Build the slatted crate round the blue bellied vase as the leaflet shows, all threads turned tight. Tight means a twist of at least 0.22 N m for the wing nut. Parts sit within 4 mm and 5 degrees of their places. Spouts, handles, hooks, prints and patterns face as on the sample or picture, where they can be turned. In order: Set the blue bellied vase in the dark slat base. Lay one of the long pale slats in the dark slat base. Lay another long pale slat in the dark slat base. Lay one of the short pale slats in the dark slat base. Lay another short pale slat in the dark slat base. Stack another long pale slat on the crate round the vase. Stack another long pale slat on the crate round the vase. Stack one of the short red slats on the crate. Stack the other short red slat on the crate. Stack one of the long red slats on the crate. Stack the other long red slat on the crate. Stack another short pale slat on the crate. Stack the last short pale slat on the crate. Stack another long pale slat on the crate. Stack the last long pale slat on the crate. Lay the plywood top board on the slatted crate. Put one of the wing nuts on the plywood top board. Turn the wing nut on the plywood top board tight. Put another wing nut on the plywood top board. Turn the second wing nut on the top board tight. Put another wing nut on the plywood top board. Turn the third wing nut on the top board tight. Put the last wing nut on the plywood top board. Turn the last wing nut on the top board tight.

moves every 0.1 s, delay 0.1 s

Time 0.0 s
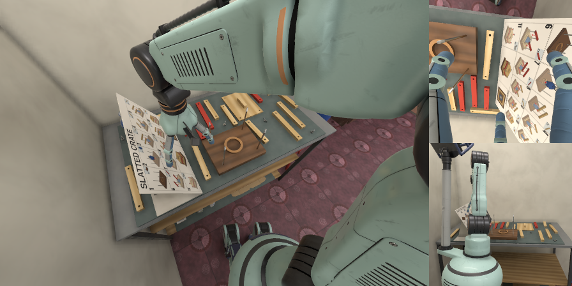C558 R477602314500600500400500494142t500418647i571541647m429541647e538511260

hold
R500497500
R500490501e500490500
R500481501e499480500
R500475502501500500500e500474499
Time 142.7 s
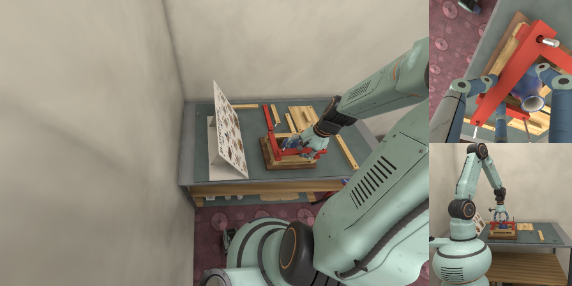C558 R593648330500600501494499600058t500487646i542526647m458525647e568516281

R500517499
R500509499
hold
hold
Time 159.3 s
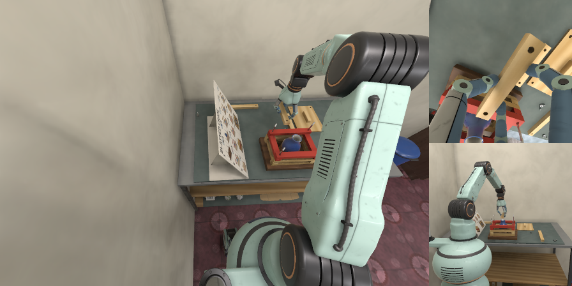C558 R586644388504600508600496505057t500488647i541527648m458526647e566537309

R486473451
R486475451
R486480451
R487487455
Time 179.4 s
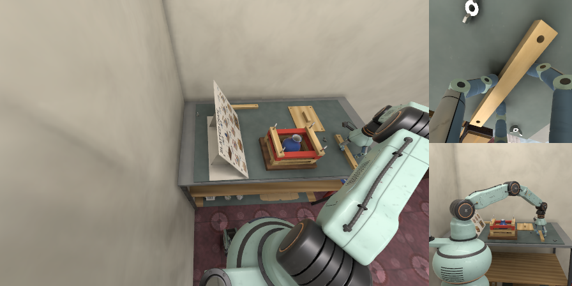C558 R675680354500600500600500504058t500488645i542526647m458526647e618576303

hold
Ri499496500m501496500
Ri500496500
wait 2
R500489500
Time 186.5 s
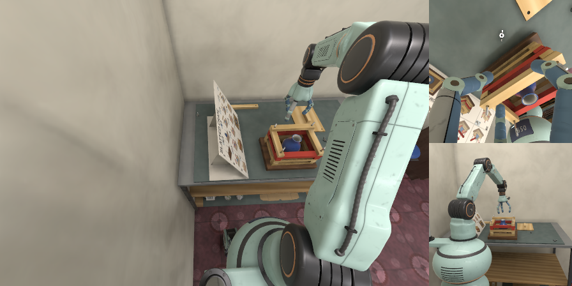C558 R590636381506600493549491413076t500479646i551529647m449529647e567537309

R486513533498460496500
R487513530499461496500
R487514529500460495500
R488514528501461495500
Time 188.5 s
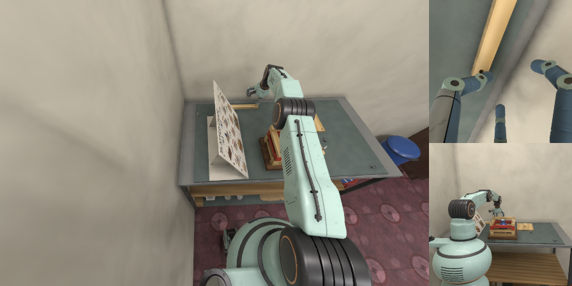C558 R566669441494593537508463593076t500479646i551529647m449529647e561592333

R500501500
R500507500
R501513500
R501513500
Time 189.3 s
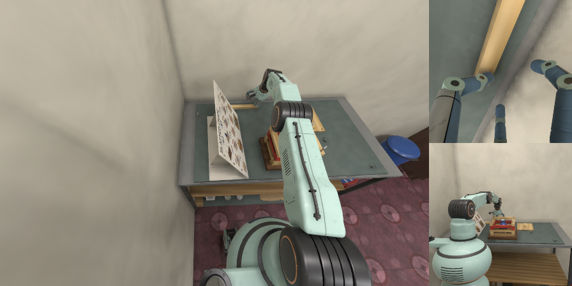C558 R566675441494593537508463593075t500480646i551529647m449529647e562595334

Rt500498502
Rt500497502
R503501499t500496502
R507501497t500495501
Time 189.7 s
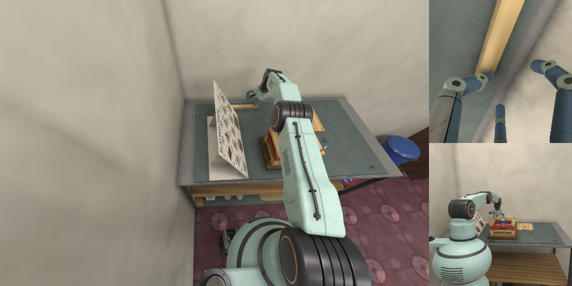C558 R566674441494593537508463593075t500480647i551529647m449529647e562595334

R511501496
R514501496t500495501
R519502496t500496500
R523501495t500497500
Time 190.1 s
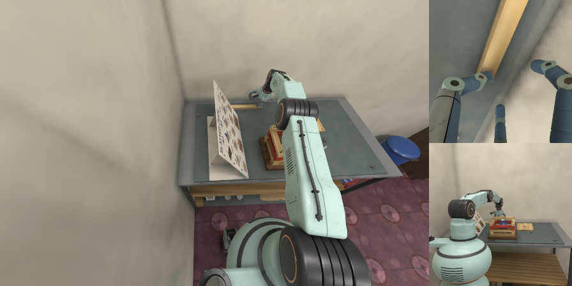C558 R571674440494593537508463593076t500478647i551529647m449529647e564592333

R525502494t500498500
R525501494t500499501
R526501493t500500502
R525501494t500502501
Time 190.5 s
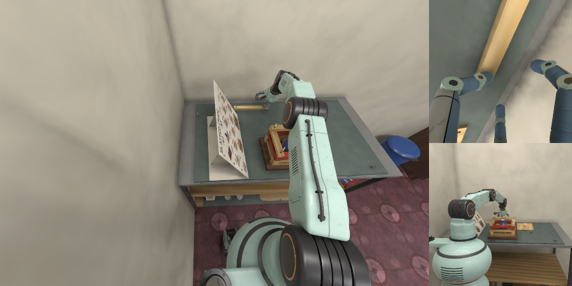C558 R582675437494593537508463593076t500478646i551529647m449529647e569590332

R521498495
R516494496
R509487498
R503484499
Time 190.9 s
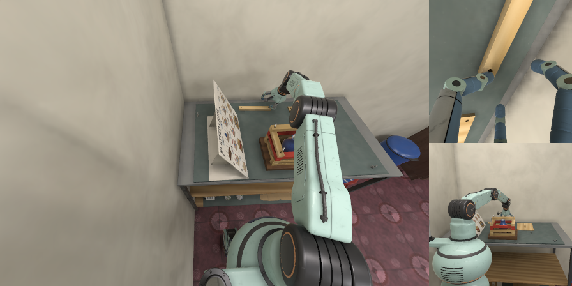C558 R590673435494593537508463593075t500480647i551529647m449529647e574588331

R500489500
hold
hold
R500500500
hold
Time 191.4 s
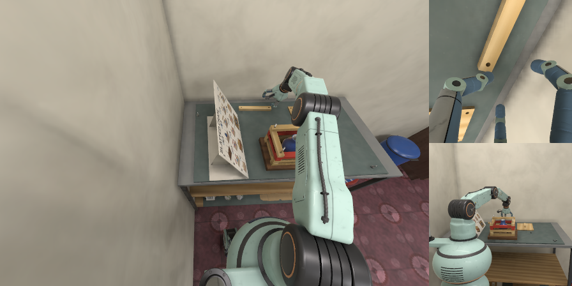C558 R590669435494593537508463593075t500480647i551529647m449529647e574585330

R495497499499500499500
R487491498497500499500
R474490497495499498500
R462495495493497497500
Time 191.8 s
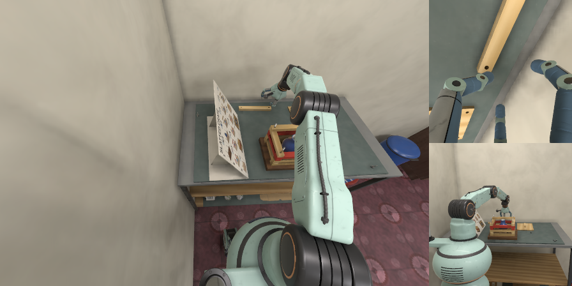C558 R586667434495594535507466594075t500480647i551529647m449529647e572584331

R454502494491497497500
R455508494490497496500
R464512496492498497500
R475515497495499498500
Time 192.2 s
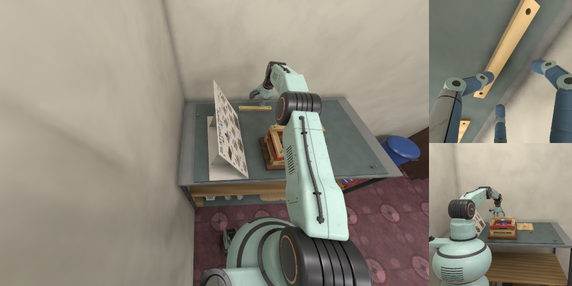C558 R567668431499598522501478598075t500480647i551529647m449529647e562586333

R488512498498499499500
R495506499
hold
hold
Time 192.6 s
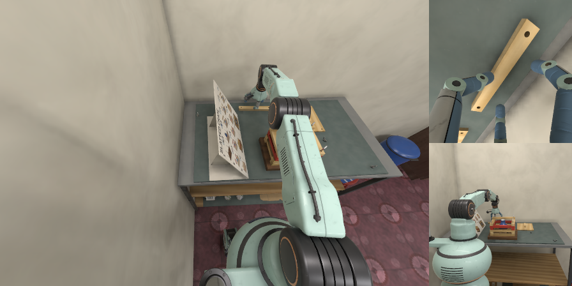C558 R562672430500598519500481598075t500480647i551529647m449529647e558591334

hold
R501508501
R501516501
R501518500
R500514500
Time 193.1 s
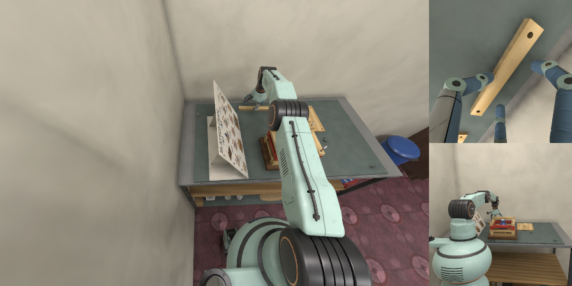C558 R563676430500598519500481598075t500480647i551529647m449529647e558595334

R500509500
hold
hold
Rt500501500i493496500m507496500
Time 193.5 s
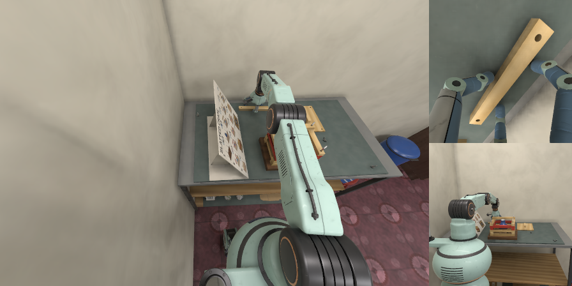C558 R563680431500598519500481598075t500480647i551529647m449529647e558598334

hold
Rt500506499i493496500m507496500
Rt500506499i494496500m506497500
Ri494496500m506497500
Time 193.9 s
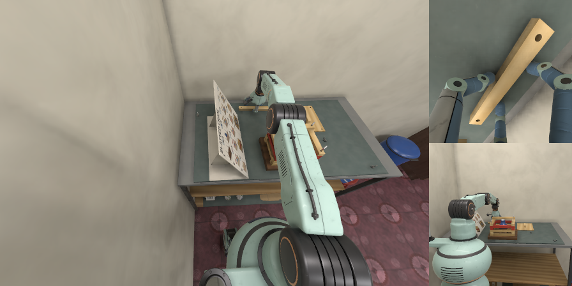C558 R563680430500598519500481598063t500483646i544526647m456525647e558598334

Rt500503499i494497500m506497500
Rt500504499i494496500m505496500
Ri495495500m505495500
hold
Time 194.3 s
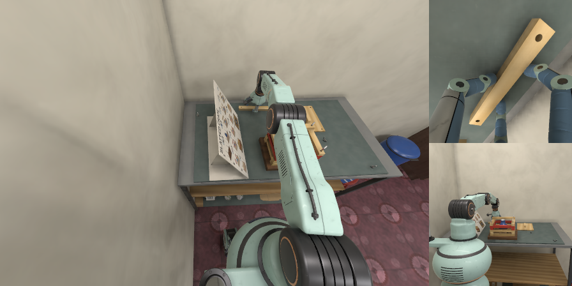C558 R563680430500598519500481598055t500485647i539524647m461524647e558598334

Ri498496500m502496500
hold
hold
R500490500
R500477499
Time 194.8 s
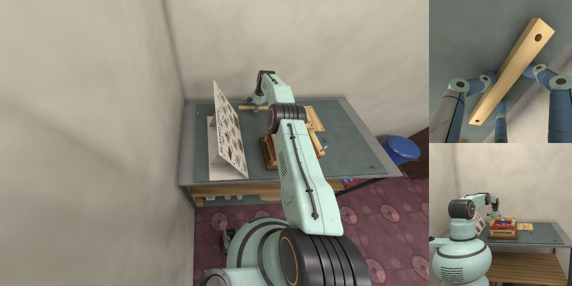C558 R563680431500598519500481598054t500484647i538523647m462523647e558598334

R501465495
R503459490499500500500
R506454480499499500500
R509454469499499500500
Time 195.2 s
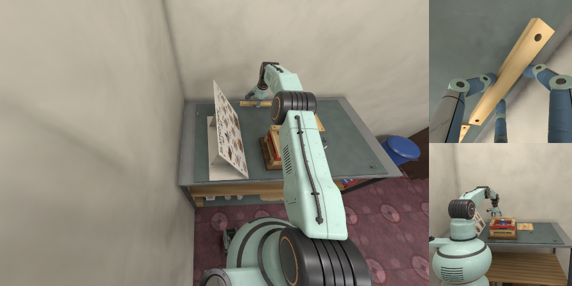C558 R563666428500598519500481598054t500484647i538523647m462523647e558582332

R511457460
R512463455498499500500
R513467452
R514470450498499500500
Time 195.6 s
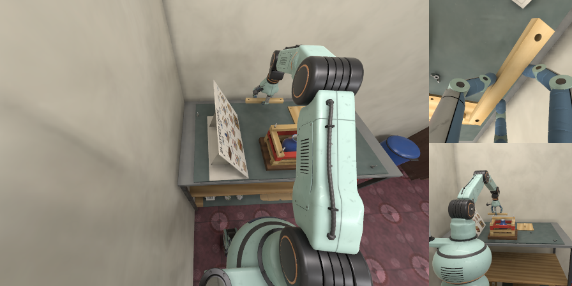C558 R568647412500598519499481598054t500484647i538523647m462523647e560552321

R515474449497499500500
R515477448497499500500
R515480447
R516482446498499500500
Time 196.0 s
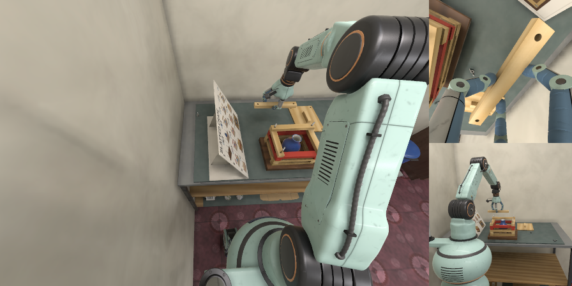C558 R574635390499599517497483599054t500484647i538523647m462523647e562531304

R516485445497499500500
R516487445497499500500
R516490444
R517493443498499499500
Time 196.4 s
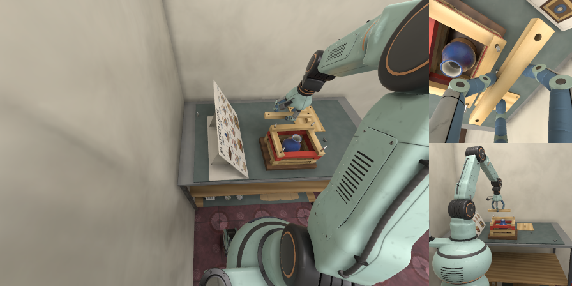C558 R581628365499599515496485599054t500484647i538523647m462523647e562518286

R516498446
R514503452498499500500
R510510465
R507514479
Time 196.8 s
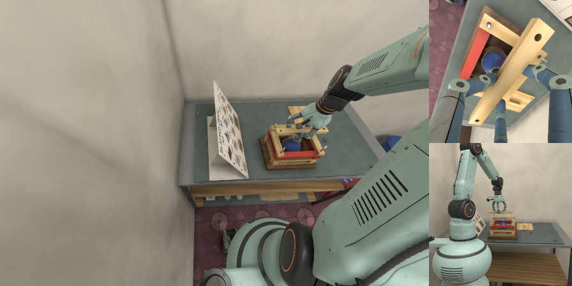C558 R588627342499599514495486599054t500484647i538523647m462523647e561511270

R504510491
R501504498
hold
hold
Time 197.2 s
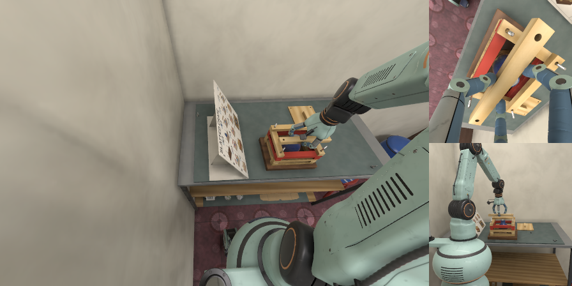C558 R590631336499599513494487599054t500484647i538523647m462523647e562510269

R503501495499500500500
R506503491
R507503489499500500500
R507503489499500499500
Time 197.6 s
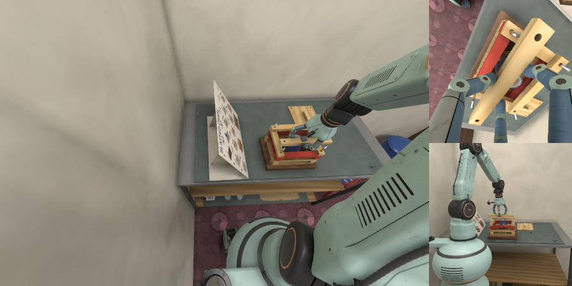C558 R591632334499599512494488599054t500484647i538523647m462523647e562510269

R504504493499500499500
R502506498
R501507500
R500507500
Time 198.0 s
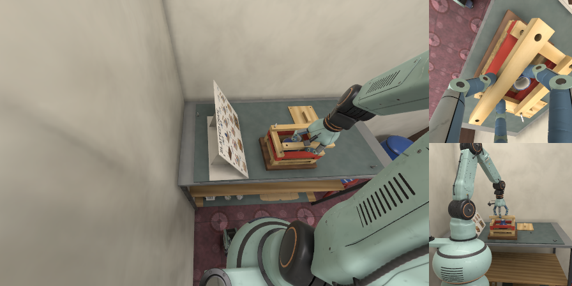C558 R593634331500599511494489599054t500484647i538523647m462523647e563511269

R500508500
R500507500
R500504500
hold
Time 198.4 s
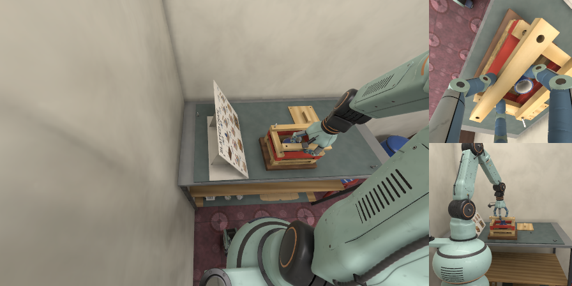C558 R593637331500599511494489599053t500484647i538523647m462523647e564511271

hold
hold
R500495499
R500489499
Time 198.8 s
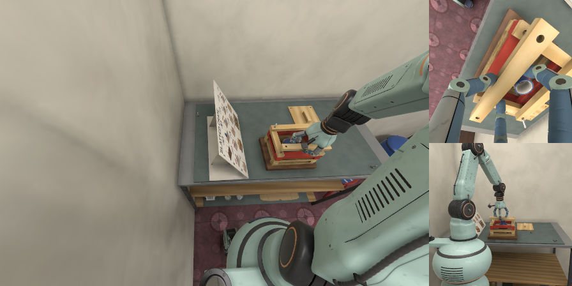C558 R593637331500599511494489599053t500484647i538523647m462523647e564511271

R499487500
R499488502
R497493506
R494496509
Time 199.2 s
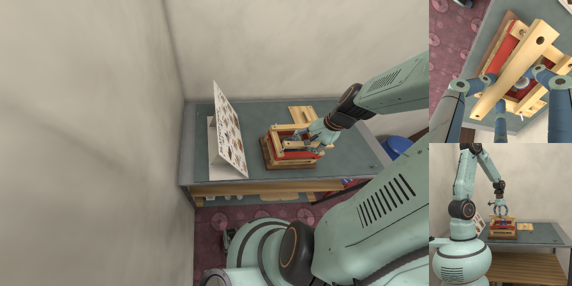C558 R593632331500599511494489599053t500484647i537523647m462522647e562510268

R491498510
R492498510m502498500
R496499507m501496500
hold
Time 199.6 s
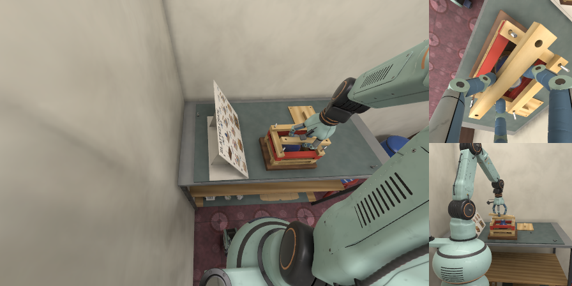C558 R590631335500599511494489599052t500484647i537523647m463522647e562511270

R500500500
Rm500497500
R500500499
R502502494501500496500
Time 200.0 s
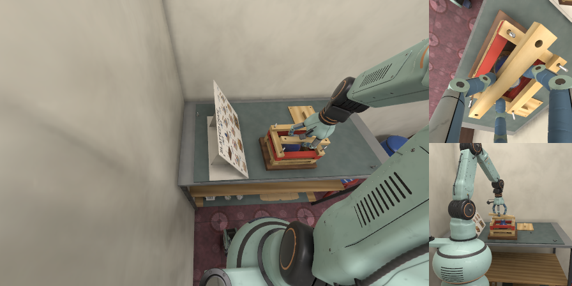C558 R590631335500599511494489599052t500484647i537523647m463522647e562511270

R504504489501499492500
R504504488501499492500
R503504492501499494500
R502506496
